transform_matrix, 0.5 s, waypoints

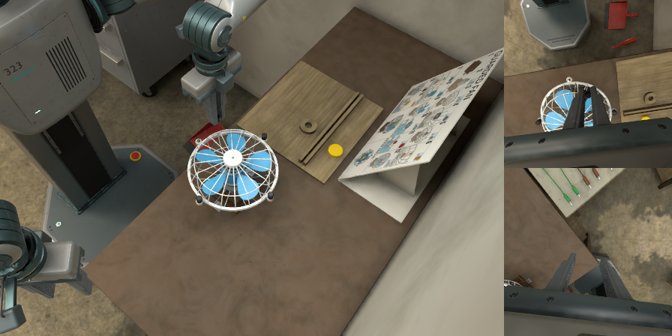R 510 -270 238, 0 0 -100, -72 -70 0, 51. L 435 192 191, 0 1 -100, 2 100 1, 13. Base. Camera 841 -210 952, -29 40 -87, 78 63 3
right matrix: 0.698 -0.716 0.000 0.510 -0.716 -0.698 0.000 -0.270 0.000 0.000 -1.000 0.238; gripper: 0.051
left matrix: -1.000 0.017 0.003 0.435 0.017 1.000 0.009 0.192 -0.003 0.009 -1.000 0.191; gripper: 0.013
base: 0.000 0.000 0.000

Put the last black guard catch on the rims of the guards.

right matrix: 0.698 -0.716 0.000 0.510 -0.716 -0.698 0.001 -0.270 0.000 -0.001 -1.000 0.238
left matrix: -1.000 0.020 -0.004 0.417 0.020 1.000 0.002 0.143 0.004 0.002 -1.000 0.166; gripper: 0.000
